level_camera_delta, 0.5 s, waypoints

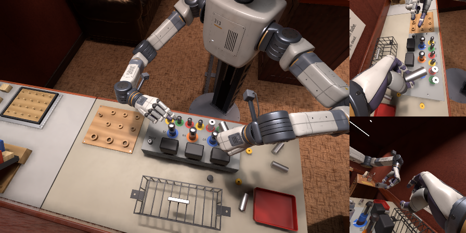R -37 583 310, 76 49 -43, 31 -85 -42, 29, tips 15 17 124, 15 77 125, 6 44 74, -10 41 66, -21 39 60. L 162 611 245, 20 91 38, 92 -30 24, 12, tips 16 -27 124, 16 -64 125, 7 -46 63, -10 -42 56, -22 -42 51. Base. Camera 854, -4 88 47, 100 4 0

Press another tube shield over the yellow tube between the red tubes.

R500500501500500500501t500500500i500500500m500500500r500500499l500500499 L434501522522428513488t501488497i502510497m500500500r500500500l501501501 B500500500
